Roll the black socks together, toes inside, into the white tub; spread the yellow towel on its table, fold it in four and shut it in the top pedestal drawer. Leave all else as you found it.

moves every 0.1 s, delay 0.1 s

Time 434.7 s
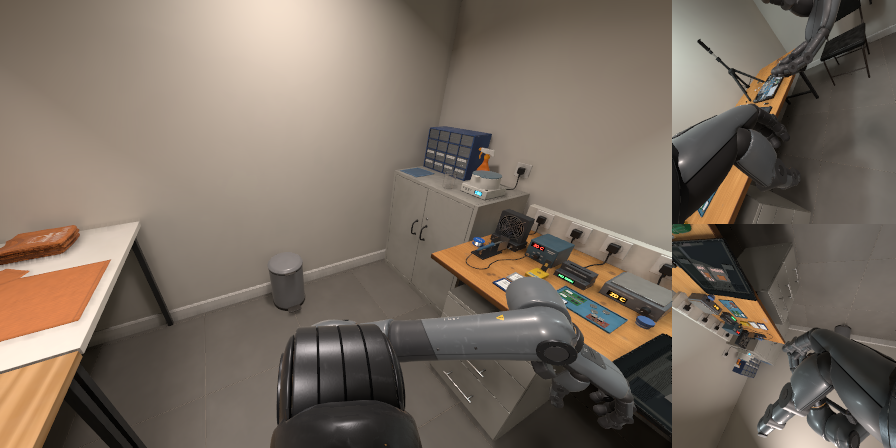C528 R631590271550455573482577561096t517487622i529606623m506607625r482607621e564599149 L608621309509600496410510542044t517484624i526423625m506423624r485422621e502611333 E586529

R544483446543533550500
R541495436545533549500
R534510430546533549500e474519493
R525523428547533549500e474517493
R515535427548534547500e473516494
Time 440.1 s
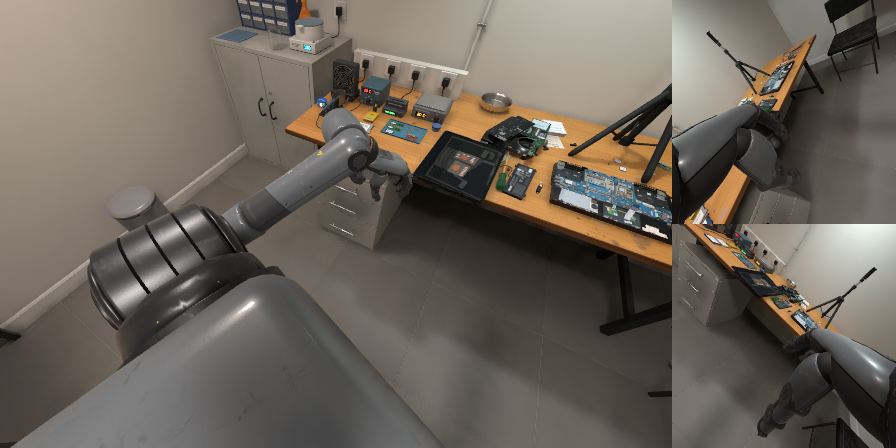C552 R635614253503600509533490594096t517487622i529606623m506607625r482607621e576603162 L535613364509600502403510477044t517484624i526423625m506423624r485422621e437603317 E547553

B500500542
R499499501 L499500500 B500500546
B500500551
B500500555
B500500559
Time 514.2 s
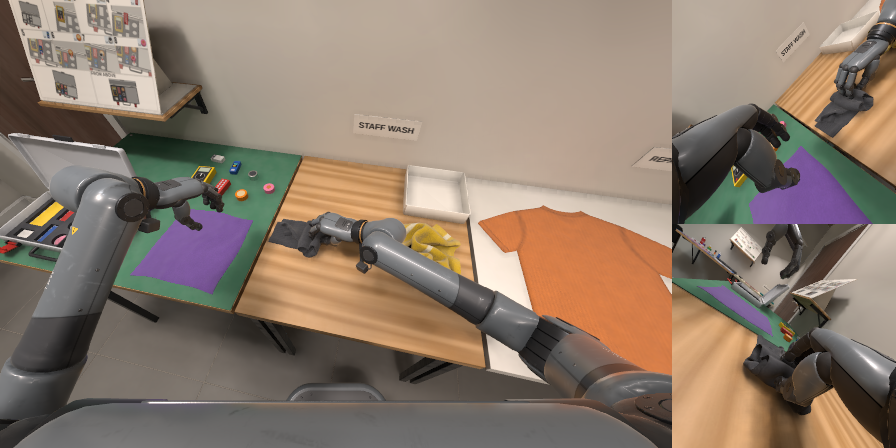C552 R489651356458588523423452542006t518540621i525563624m506563624r486560621e588606272 L425613347505600509452510413044t516483623i526423625m506423624r485423621e397604243 E500553

R497502501
R498502501m500491497
Rt503524488i498481493m500490496r500497499
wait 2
Rt503525488
R499498501499499497500
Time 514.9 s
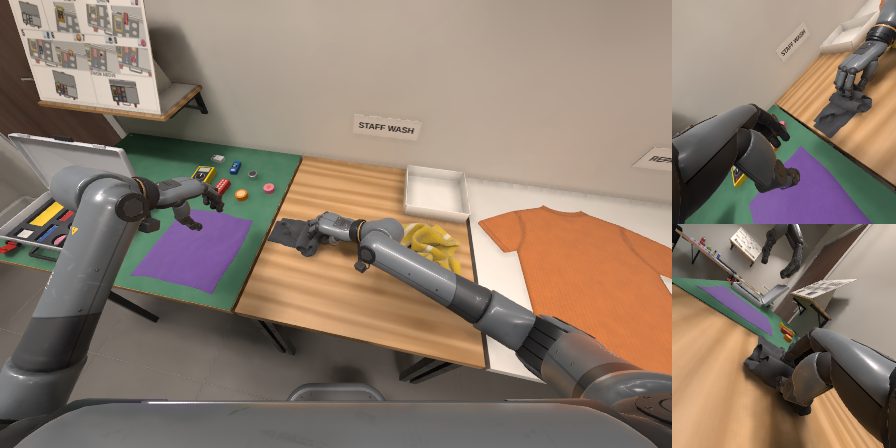C552 R488651356458588523423452542005t518540621i525562625m506562624r486558621e587606272 L425613347505600509452510413044t516483623i526423625m506423624r485423621e397604243 E500553

R497491502496497492500
R496484502494496488500i498480492m500490496r500498500
R496480503493496486500
R495480503493496485500
R494481502494495485500
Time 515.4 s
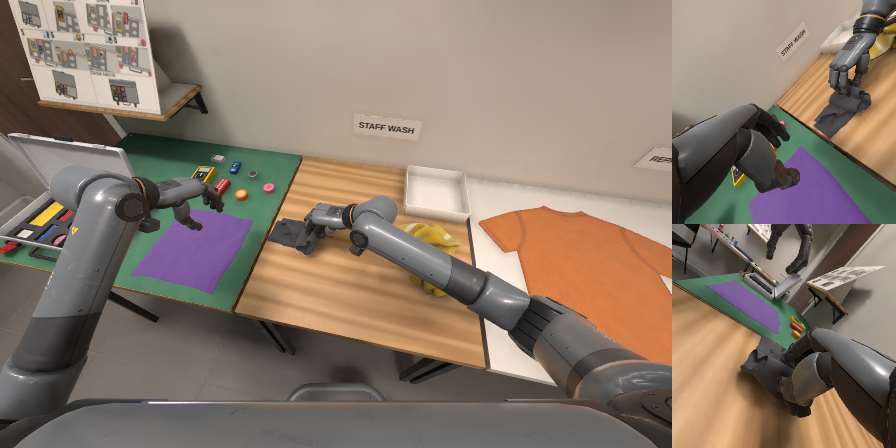C552 R487643357477597511412474540005t518540621i525562624m506561624r487557622e584601282 L425613347505600509452510413044t516483623i526423625m506423624r485423621e397604243 E500553

R493485502494495485500r500498499
R491490503494495485500
R488496504494495485500
R486499504495494485500t503526488
R485501504495493484500
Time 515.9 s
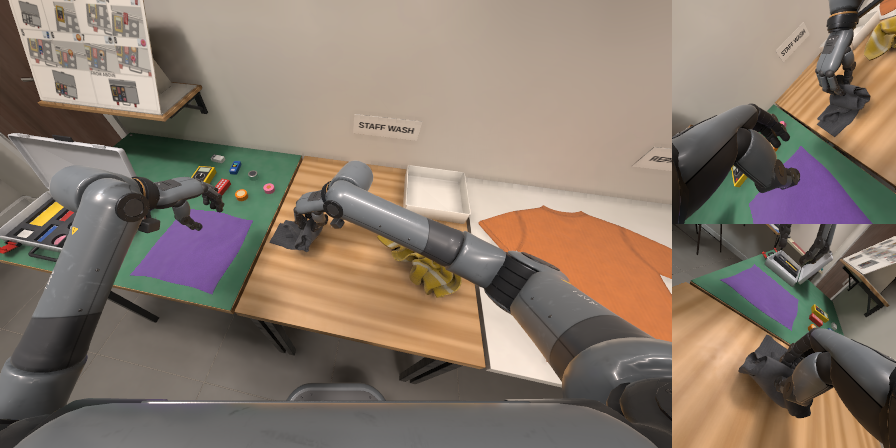C552 R483639358501600500406501533005t518540621i525561624m506561624r487556621e576594294 L425613347504600509452510413044t516483623i526423625m506423624r485423621e397604243 E500553

R485501503495494484500
R484502504496494485500t503527487m500490496
R482504505496494485500r500498500
R479506505496495485500
R477507506497495484500i498481493
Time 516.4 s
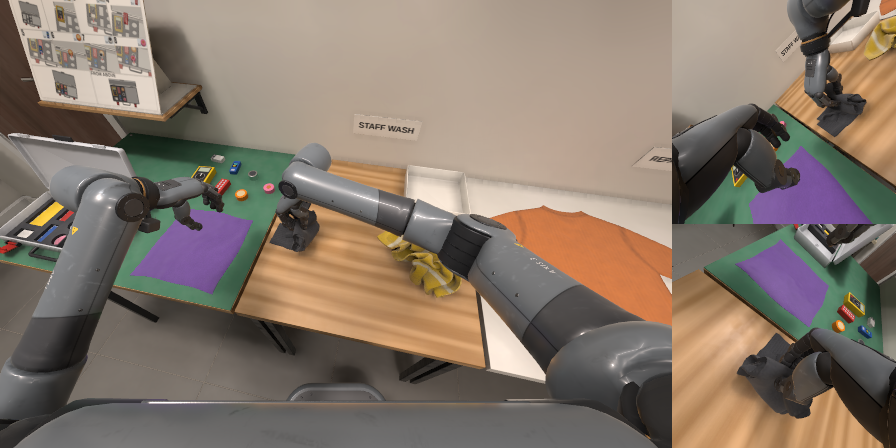C552 R474641360534594492408535520004t517540622i525561624m506560624r487556621e550581307 L425613347504600509452510413044t516483623i526423625m506423624r485423621e397604243 E500553

R477508505498496485500
R480507505498497488500
R487505504499498491500t503525489i499483494m500491497
R494502502500499495500t502519492i499486495m500493497
Rt501515495i499489496m500494498r500498500
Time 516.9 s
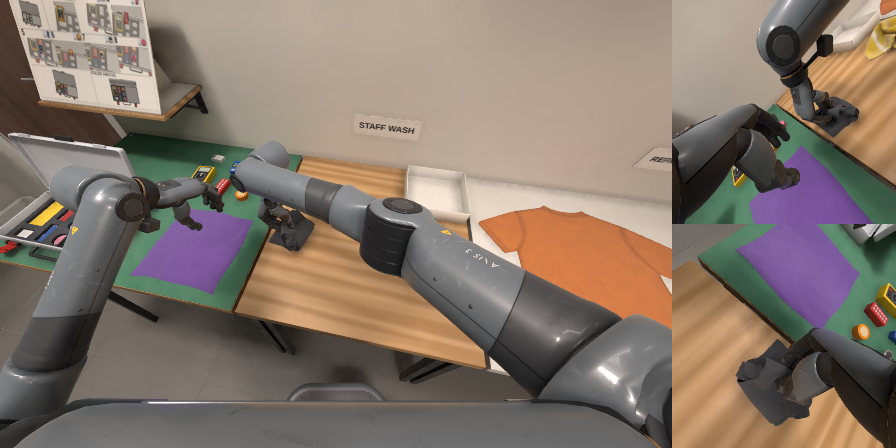C552 R466644362552585491416553513004t517539622i525560625m506560624r487556621e522570303 L425613347505600509452510413044t516483623i526423625m506423624r485423621e398604243 E500553

R501500502t501511496i499491497m500495498e496494500
Rt501508498i499493498m500496499e500493503
Rt500505498i500495498m500497499e502493504
Rt500504499i500495499m500498499
R500500500500500499500t500503499i500496499r500500499e498493500
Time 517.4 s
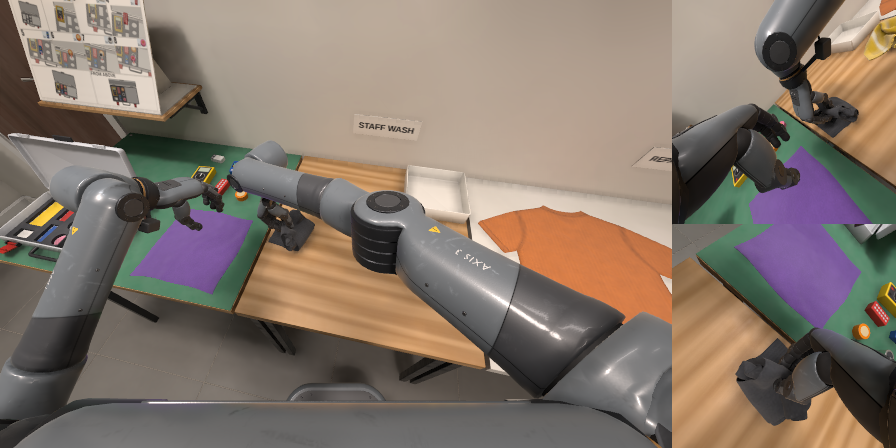C552 R466644363553585492416553513007t517537623i525560625m506559625r487554621e518566302 L425613347505600509452510413044t516483623i526423625m506423624r485423621e397604243 E500553

R500500499t500501500i500498500m500499500r500503500e495494499
R500498501t500493500i500504500m500505500r499508499e497496498
Rt500492500i501505500m500506500r499508500e501499500
Rt500492500i501506500m500506500r499508500
Rt500496500i500503500m500503500
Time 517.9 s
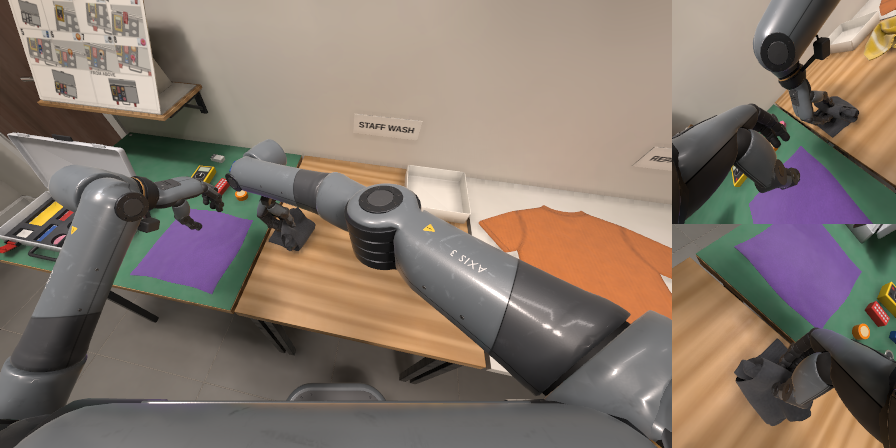C552 R466643363553584492417554513018t517530623i525564625m506564624r486561621e516564302 L425613347505600509452510413044t516483623i526423625m506423624r485423621e397604243 E500553

Rt500499500m500501500r500503500
Rr500502500
R500499499t500497500i500503500m500503500r500504500
hold
Rt500498500
hold
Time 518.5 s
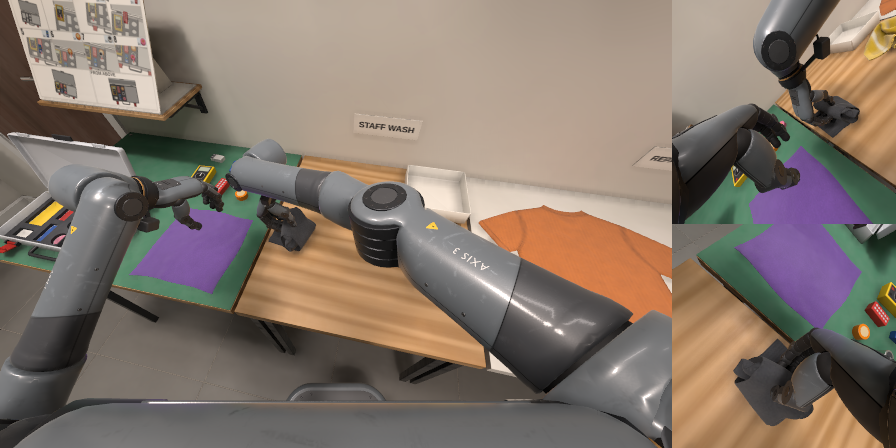C552 R465643363553584492417554513026t517526623i525568625m506568625r486568621e518564303 L425613347505600509452510413044t516483623i526423625m506423624r485423621e397604243 E500553

R501499500t500497500i500503500m500504500r500504500
hold
Rt500497500
hold
hold
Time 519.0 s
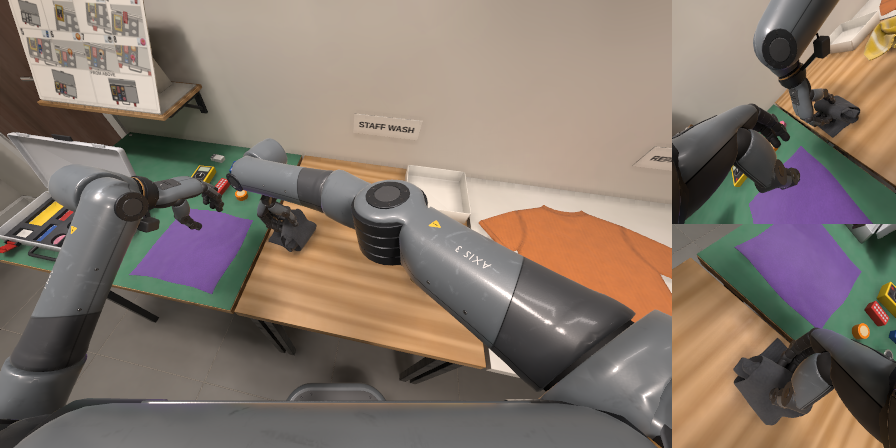C552 R466643363553584491417554513033t517522623i526571625m506572625r485572621e518564304 L425613347505600509452510413044t516483623i526423625m506423624r485423621e397604243 E500553

R499499500
R494497501501500504500
R486493502502500509500t500499500i500501500e509494508
R486490503502500512500t500496500i500503500m500503500r500503500e517492511 Le502501500
R489488502502500513500t500499500i500501500m500501500r500501500e529493517
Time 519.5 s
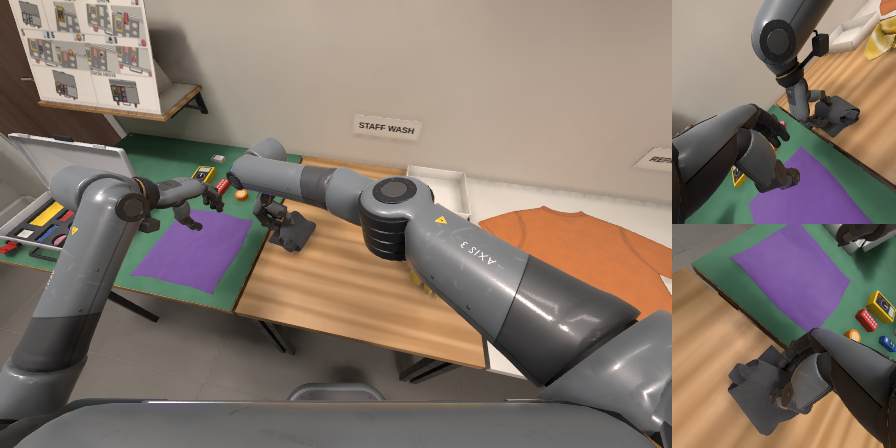C552 R461642363546588493413547514034t517522623i526572625m506572625r485572621e521564305 L425614347505600509452510413044t516483623i526423625m506423624r485423621e397604243 E500553

R495488501501500512500t500494500i501505500m500505500r500505500e533495517
R499488500501500510500t500499500i500501500m500501500r500501500
R502489500501500508500t500494500i501506500m500505500r499506500
R503489500501500507500t500499500i500501500m500500499r500501500
R504490499501500507500t500494500i501506500m500505500r500505500
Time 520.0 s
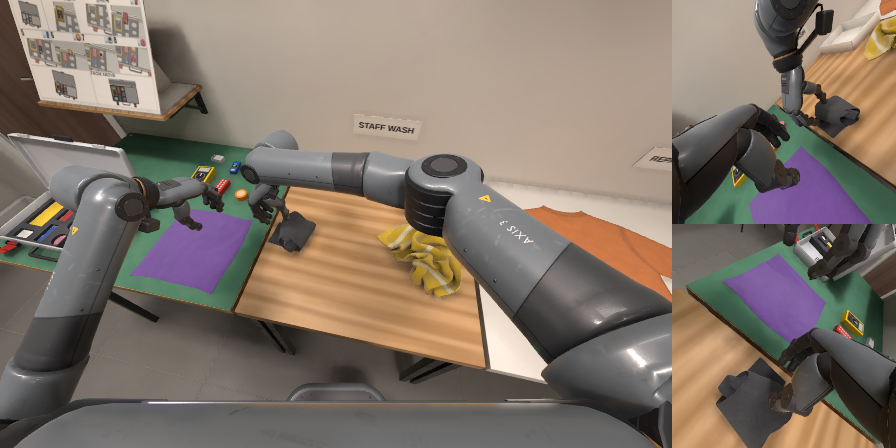C552 R459635364527596496405528515045t517516623i526578625m506578624r485578621e539560313 L425613347505600509452510413044t516483623i526423625m506423624r485423621e398604243 E500553

R504490499501500507500t500499500i500500499m500501500r500500499
R504490499501500508500t500494500i501505499m500506500r500505500
R504490499501500507500t500492500i501508500m500509500r499508500
R503493500500500505500
hold
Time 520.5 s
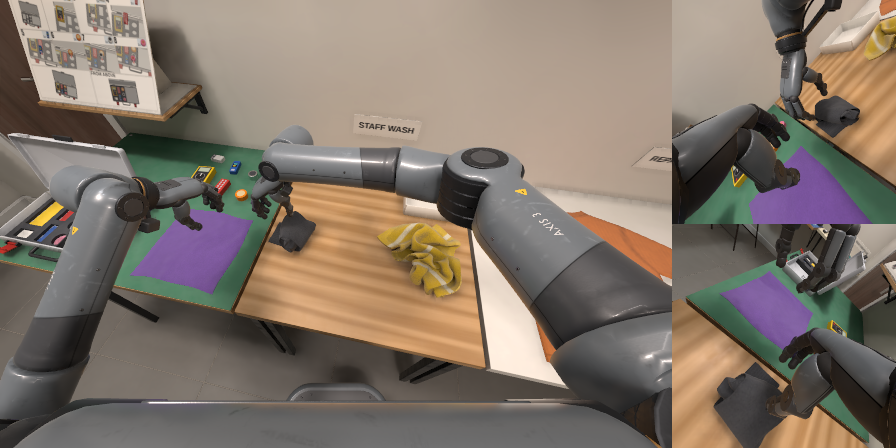C552 R460630363516599498402516515060t517509624i527585625m506585624r484585621e549559315 L425613347505600509452510413044t516483623i526423625m506423624r485423621e398604243 E500553

Rr500502500
hold
Rt500499500i500501500r500501500
R503500499500500501500t500497500i500503500m500503500r500503500
R506500498501500504500t500499500i500501500m500501500r500501500
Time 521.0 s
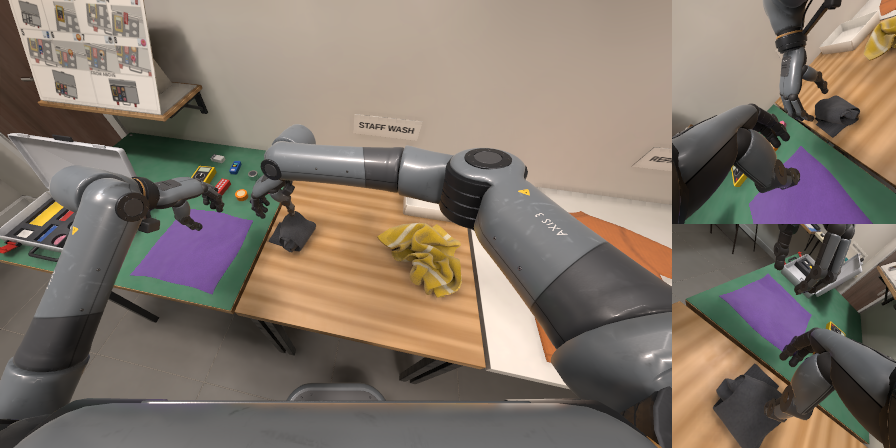C552 R461630363514599498402514515067t517505623i527588625m506589624r484589621e551559315 L425613347505600509452510413044t516483623i526423625m506423624r485423621e398604243 E500553

R508501497501500505500t500494500i501505500m500505500r500505500
R508501497501501505500t500499500i500501500m500501500r500501500
R508502497501501505500t500494500i501506500m500506500r499506500
R508502497501500505500t500499500i500501500m500501500r500502500
R508501497500500506500t500493500i501507500m500507500r499507500e517502498
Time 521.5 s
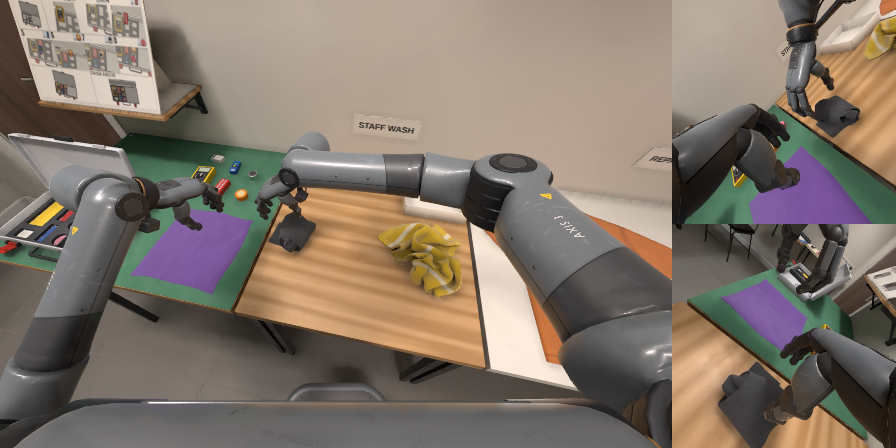C552 R465631362504600500401504516078t516500624i528594625m506594625r483594621e561562314 L425613347505600509452510413044t516483623i526423625m506423624r485423621e398604243 E500553

R508501497500500506500t500497500i500502500m500501500r500501500
R507502497501501505500t501494500i501506500m500507500r499506500
R506503497501501504500t501498500i500502500m500502500r500502500
R505504498500500503500t500495499i501506499m500507500r499507500
R505504498500500503500t500499500i500502500m500502500r500502500
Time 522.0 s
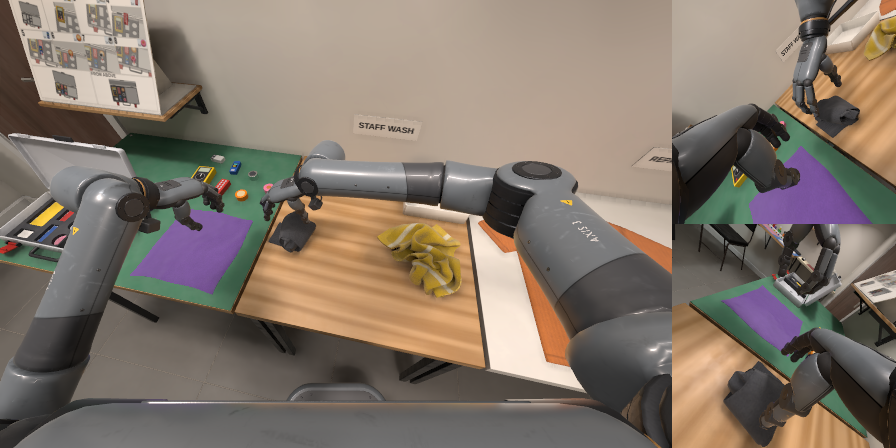C552 R468632360496600501402496517089t517494624i528600625m506599625r483599621e567563313 L425613347505600509452510413044t516483623i526423625m506423624r485423621e398604243 E500553

R506509498501500504500t500494499i501505499m500506500r499506500
R506516498501500504500
R504524498
R502529500500500501500
R500531500
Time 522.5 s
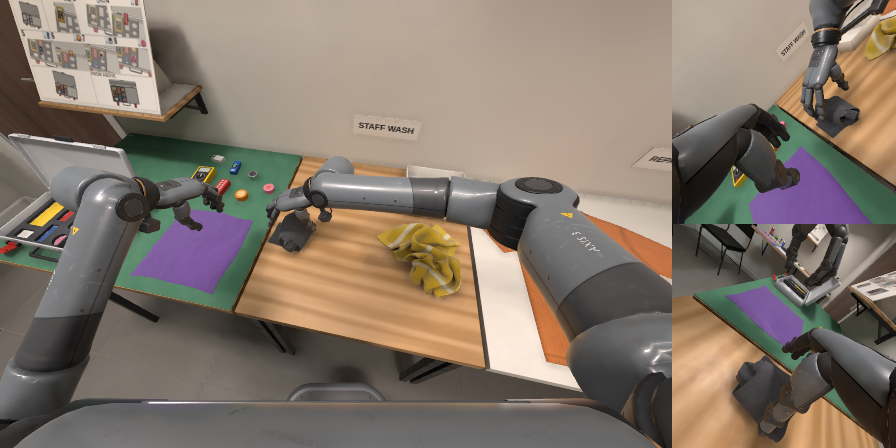C552 R470640360491600502402490517096t517488622i529605624m506606625r482606621e571568311 L425613347505600509452510413044t516483623i526423625m506423624r485423621e398604243 E500553

R499530500
R500520500
R501508499
hold
Rt500503501i500499500m500499500
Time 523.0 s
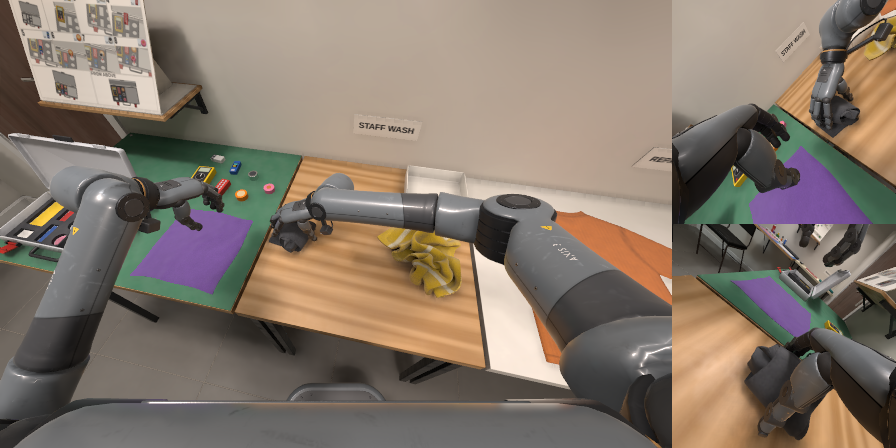C552 R470651360490600502402490517096t517488622i529605624m506606625r482606621e567575309 L425613347505600509452510413044t516483623i526423625m506423624r485423621e398604243 E500553

Rt500505502r500497500
Rt500503501
R500500500t500503501i500499500m500495500r500496500
Rt500508502i500498501m500497500r501494500
R500500500t500501500i500503499m500499500r500498500
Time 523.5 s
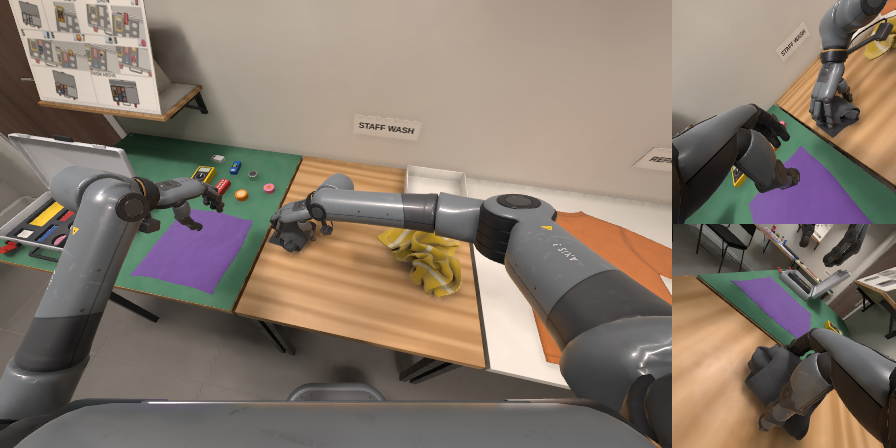C552 R470651360490600502402490517090t517493624i528598626m506602625r483601621e567575309 L425613347505600509452510413044t516483623i526423625m506423624r485423621e398604243 E500553

Rt500501500i500504499m500499500r500498500
Rt500504501i501500500m500498500r500497500
Rt500511502i500494501m500496500
R500500500t500521502i499488502m500493500r500497500
Rt501530500i499484502m500491500
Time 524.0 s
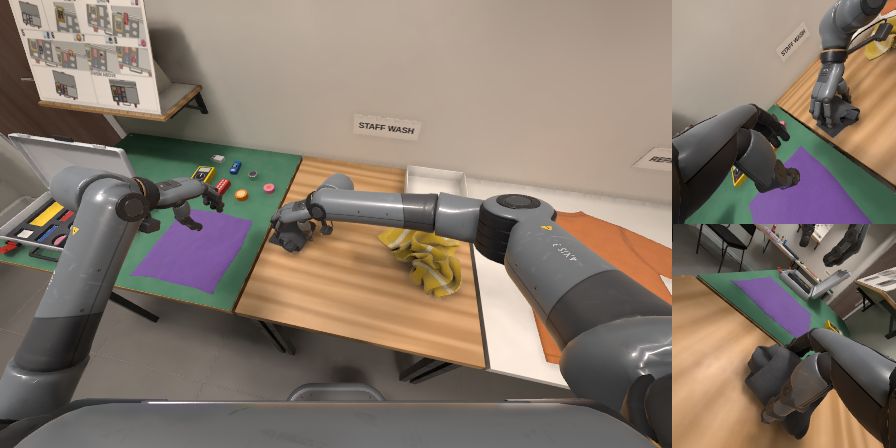C552 R470651360490600502402490517080t517502626i528596626m506599625r483597621e567575309 L425613347505600509452510413044t516483623i526423625m506423624r485423621e398604243 E500553

Rt501528498i499485501m500491500r500498500
Rt501521496i499488500m500492500r500497500
R500501500t502525489i498476493m500477497r501493500e499497502
Rt501514493i499483495m500482498r501490500
Rt500503497i500492497m500490499
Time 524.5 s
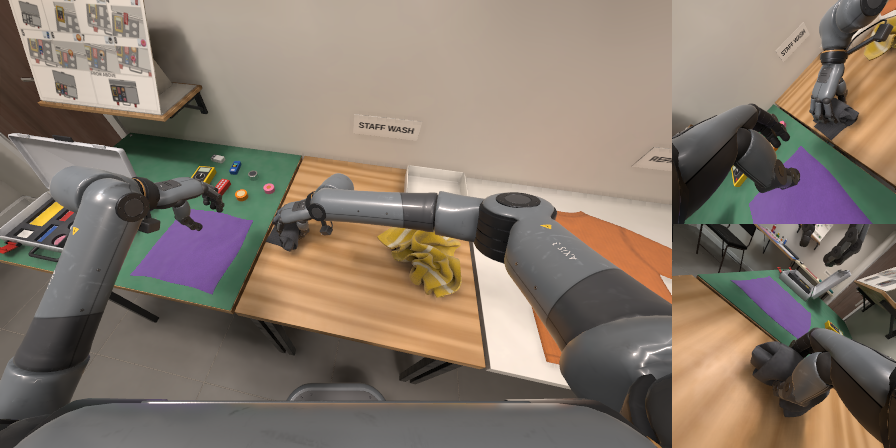C552 R470651360490600502402490517014t518541619i525568624m506575623r484590621e567574309 L425613347505600509452510413044t516483623i526423625m506423624r485423621e398604243 E500553

Rt499482504i501509501m500506501r500498500
Rt499469504i502519501m500514501r500503500
Rt499468503i502519501m500514501
Ri501513500
hold
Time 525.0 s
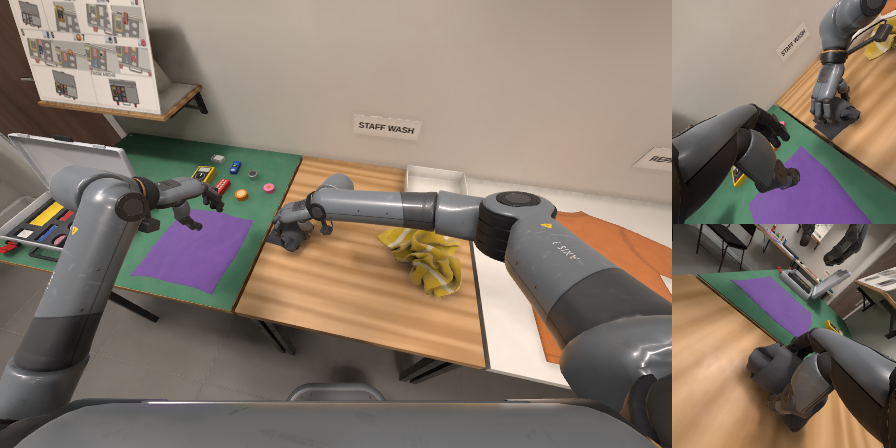C552 R470651360490600502402490517061t517510624i527586625m506587624r484589621e567574309 L425613347505600509452510413044t516483623i526423625m506423624r485423621e398604243 E500553

Rt500497500
Rt500502500i500499500m500499500r500499500
Rt500505500r501494500
Rt500511500i500495500m500497500
Rt501517499i499491500m500496500
Rt501516499i499491500m500494500r500497500
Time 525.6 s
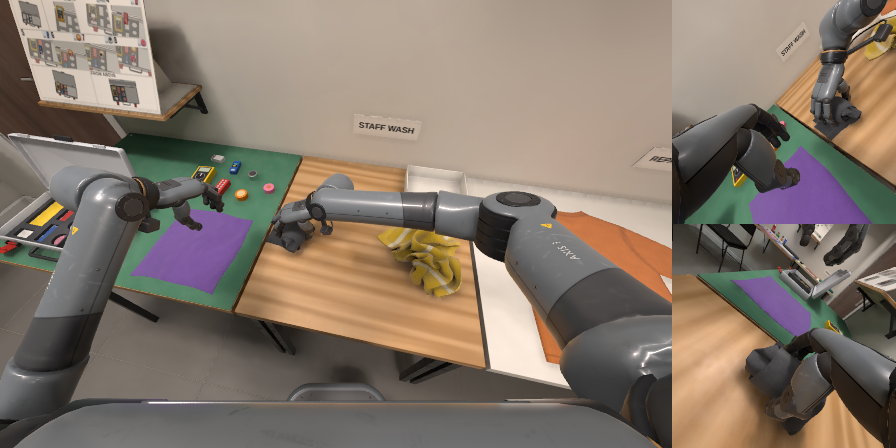C552 R470651360490600502402490517059t517511623i527586625m506587624r484584621e567574309 L425613347505600509452510413044t516483623i526423625m506423624r485423621e398604243 E500553

Rt501515498i499490499m500493499r500495500
Rt500508499m500493499r501493500
R500501500t500502500i500497500m500496500r500495500
Rt499493501i500502500m500499500r500499500
Rt499487502i500505501m500502501r500503500
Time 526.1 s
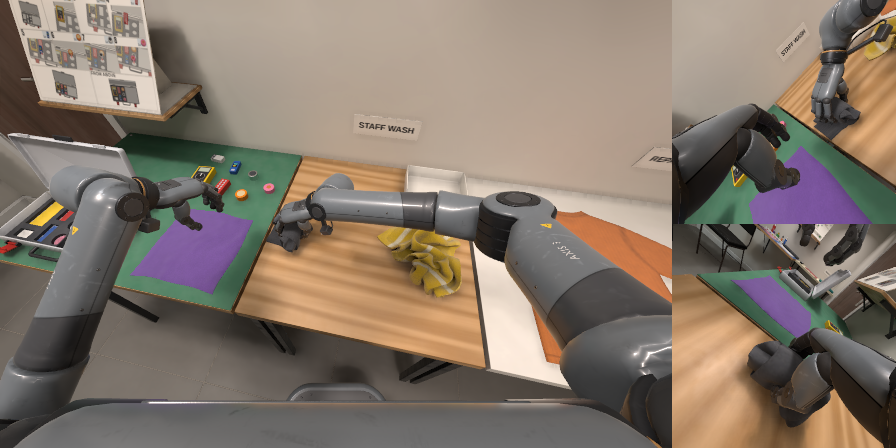C552 R470651360490600502402490517034t518526622i526575624m506579624r485578621e567574309 L425613347505600509452510413044t516483623i526423625m506423624r485423621e398604243 E500553

Rt499487501i500505500r500504500
Rt500492500
hold
hold
Rt500502500i500499500m500499500r500499500
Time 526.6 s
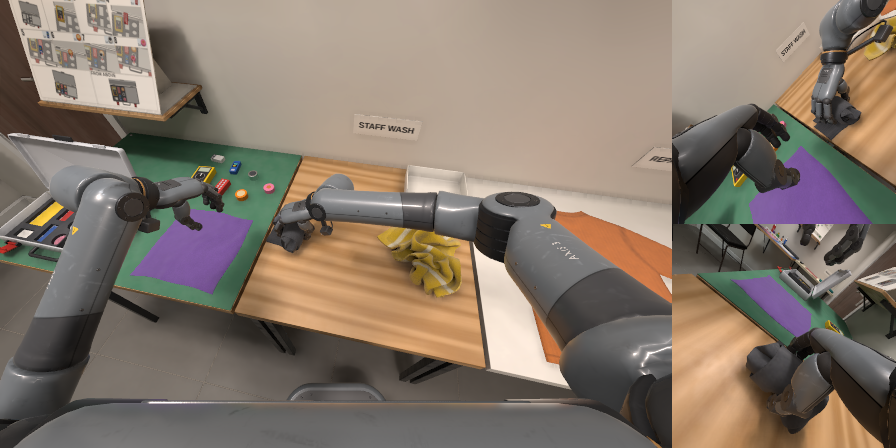C552 R470651360490600502402490517052t517513623i527581624m506581625r484581621e567574309 L425613347505600509452510413044t516483623i526423625m506423624r485423621e398604243 E500553

Rt500505500i500498500r501494500
Rt501512499i500494500m500497499
Rt501517498i499491499m500495499
Rt501516498i499491499m500494499r500496500
Rt501516497i499490499m500492499r500495500
Rt500509498r501494500
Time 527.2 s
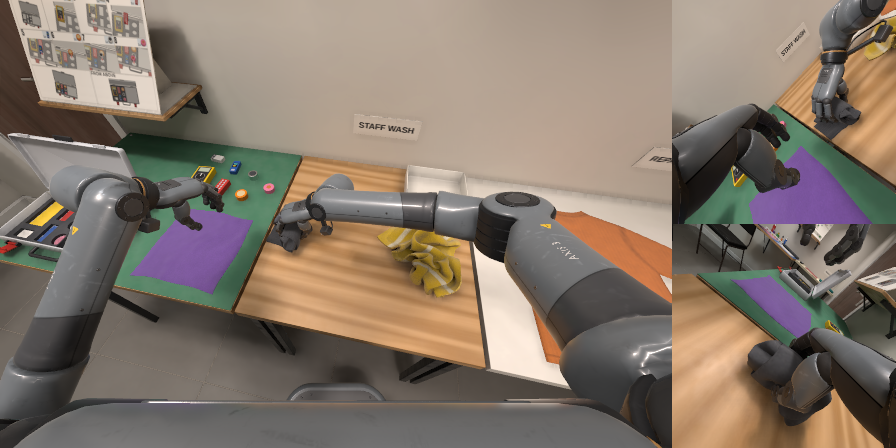C552 R470651360490600502402490517028t518530622i526571624m506576624r485575621e567574309 L425613347505600509452510413044t516483623i526423625m506423624r485423621e398604243 E500553

Rt500505499m500494500r501494500
R500501500t500500501r500494500
Rt500499501
Rt500499501i500499500m500498500r500496499
Rt500498501i500500501
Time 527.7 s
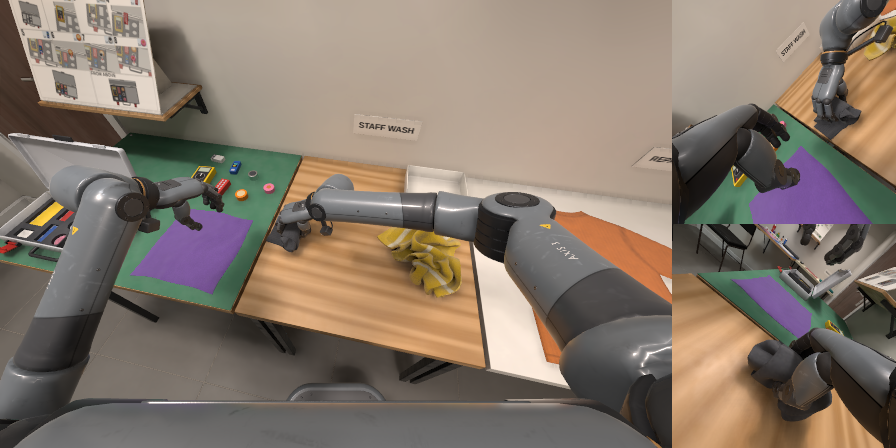C552 R470652360490600502402490517021t518531623i525567624m506569624r486565621e567574309 L425613347505600509452510413044t516483623i526423625m506423624r485423621e398604243 E500553

Rt500497501
Rr500498500
Rr500498500
Rt499499500r500498500
Rm500499501
R500497500i500501500
R500484499t500499500
R502470499500501500500r500499500
R508462499500504501500
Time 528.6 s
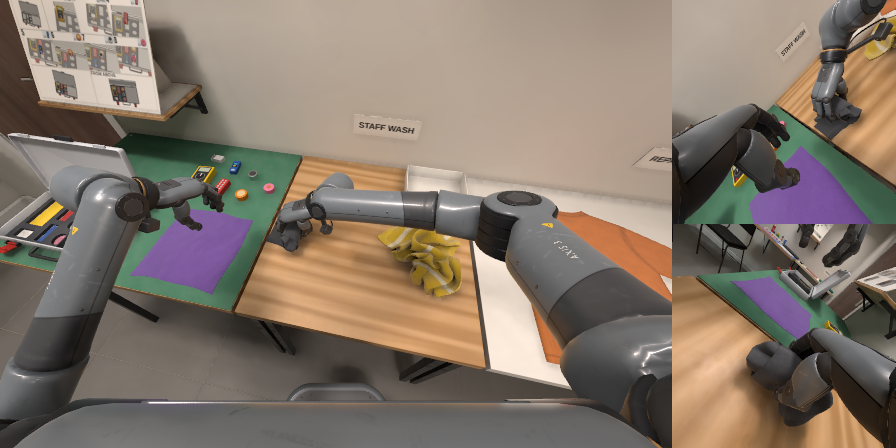C552 R470649360490600502402490517024t517528623i525568625m506568625r486563621e568573310 L425613347505600509452510413044t516483623i526423625m506423624r485423621e398604243 E500553

R516462497500507501500
R529470495501511501500
R538477494501515502500
R541483493501517503500
R541485493501517503500
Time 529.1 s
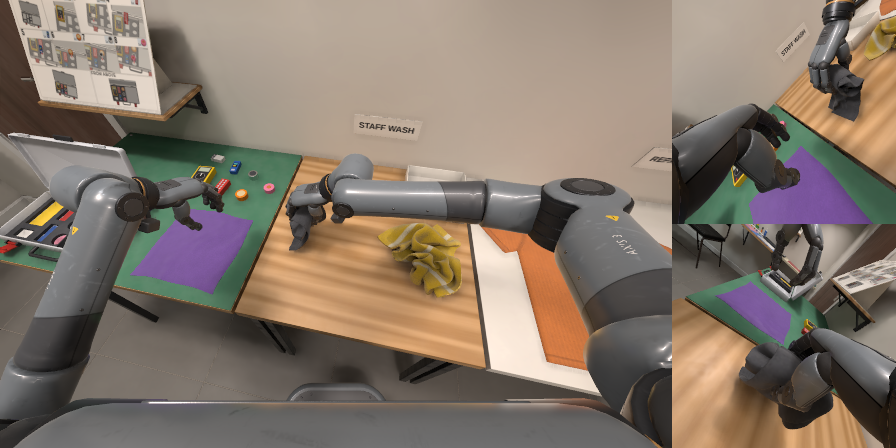C552 R484630358488599506408487536025t517527623i525568625m506568625r486563621e591566303 L425613347505600509452510413044t516483623i526423625m506423624r485423621e398604243 E500553

R541486492501517502500
R541486493501517502500
R541486493501517502500
R541486493500517502500
R539486493500517502500
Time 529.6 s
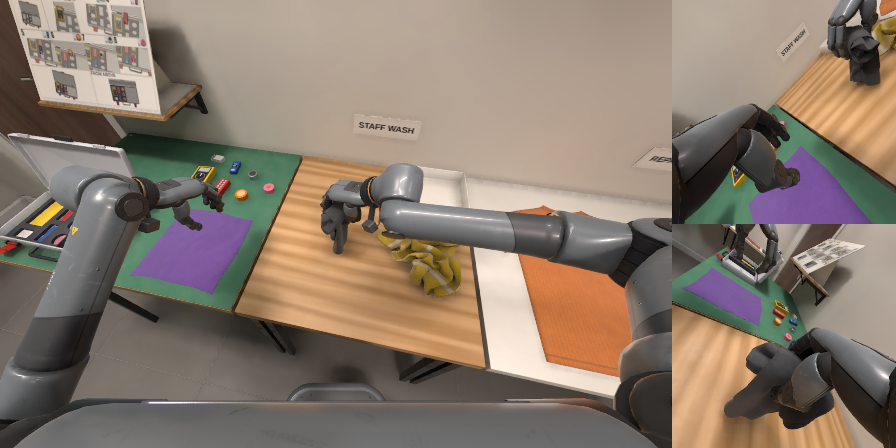C552 R506622354487598512425482563025t517527623i525568625m506568625r486563621e610568286 L425613347505600509452510413044t516483623i526423625m506423624r485423621e398604243 E500553

R534488494501515501500e521493474
R520494497501508500500
R506498499500502500500
hold
hold
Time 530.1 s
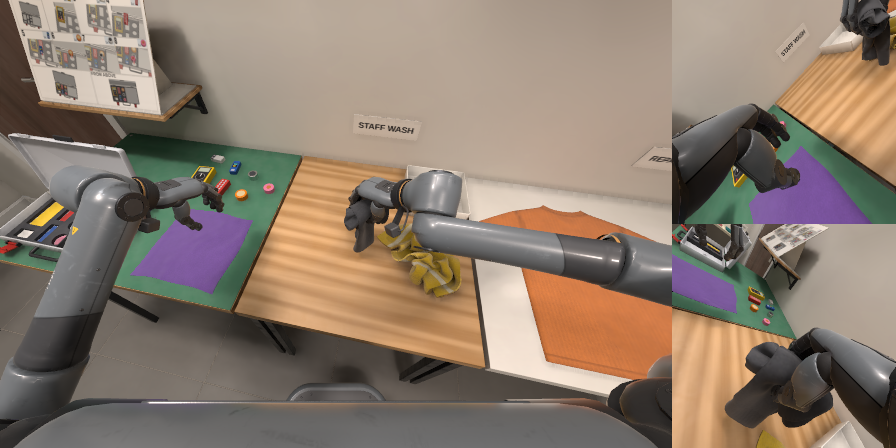C552 R518618352487598515437480575025t517527623i525568625m506568625r486563621e616566279 L425613347505600509452510413044t516483623i526423625m506423624r485423621e398604243 E500553

R499500500
hold
R500500500
hold
hold
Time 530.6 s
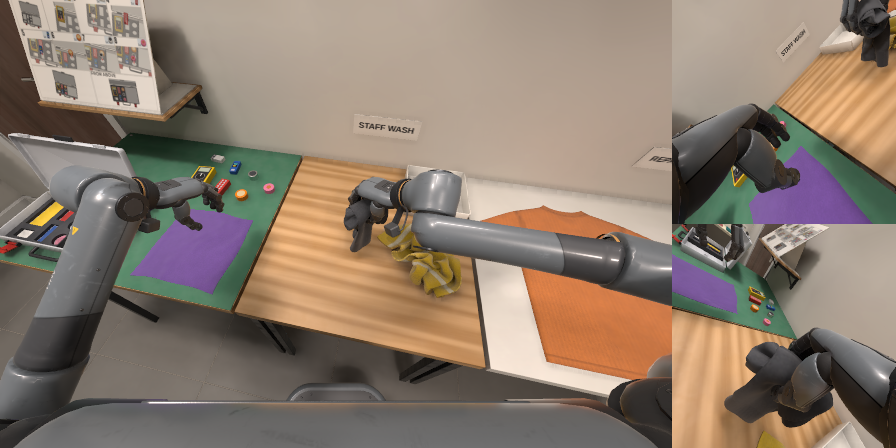C552 R518618352487598515437480575025t517527623i525568625m506568625r486563621e616566279 L425613347505600509452510413044t516483623i526423625m506423624r485423621e398604243 E500553

hold
hold
hold
hold
hold
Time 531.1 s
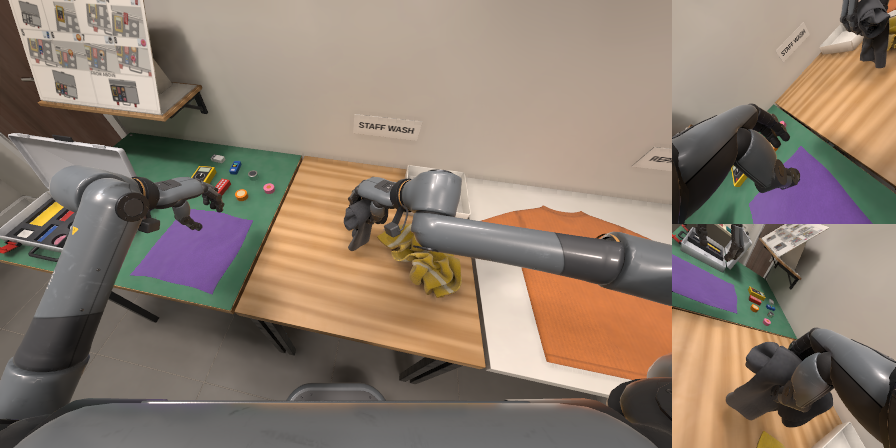C552 R518618352487598515437480575025t517527623i525568625m506568625r486563621e616566279 L425613347505600509452510413044t516483623i526423625m506423624r485423621e398604243 E500553

B500500498
B500500487
B500500469
R502500500 B500500451
L503499501 B500500443
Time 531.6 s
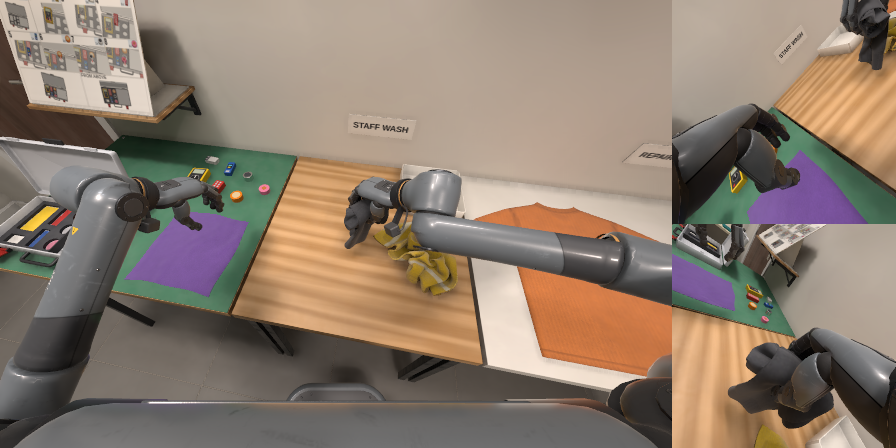C552 R518618352488598515437480575025t517527623i525568625m506568625r486563621e616566279 L425613347505599509452510413044t516483623i526423625m506423624r485423621e398604243 E500553

B500500447
B500500459
B500500479
L497501499
R497500500 L497501499
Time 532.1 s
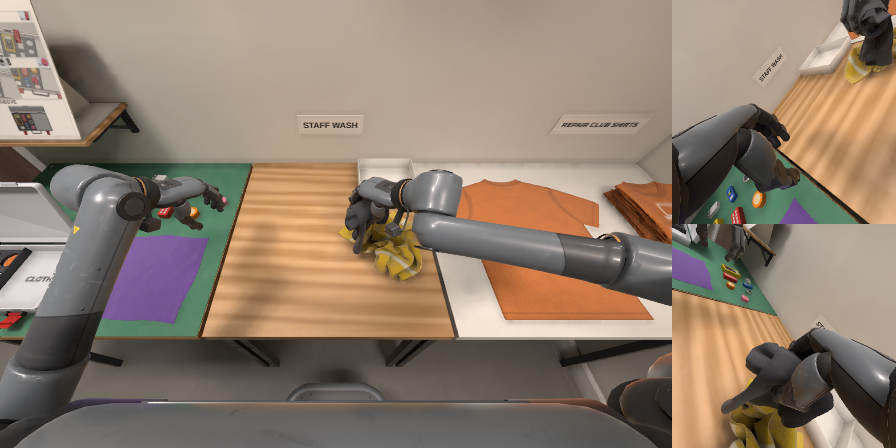C552 R518618352487598515437480575025t517527623i525568625m506568625r486563621e615566279 L425613347504600509452510413044t516483623i526423625m506423624r485423621e397604243 E500553

R498500500
hold
hold
hold
hold
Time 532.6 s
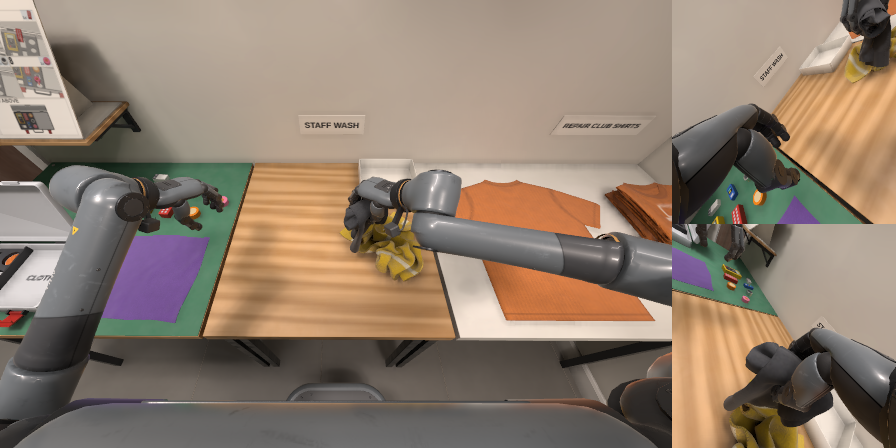C552 R518618352487598515437480575025t517527623i525568625m506568625r486563621e615566279 L425613347505600509452510413044t516483623i526423625m506423624r485423621e398604243 E500553

hold
hold
hold
hold
hold
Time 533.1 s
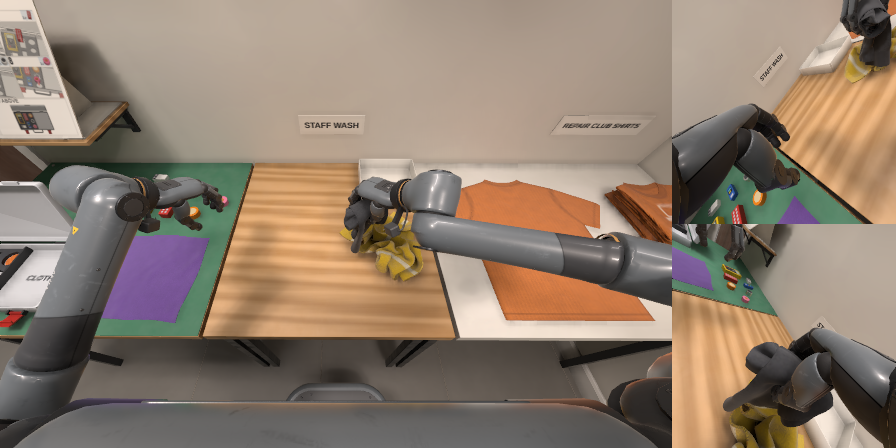C552 R518618352487598515437480575025t517527623i525568625m506568625r486563621e616566279 L425613347505600509452510413044t516483623i526423625m506423624r485423621e398604243 E500553

hold
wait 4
R499500500
hold
hold
hold
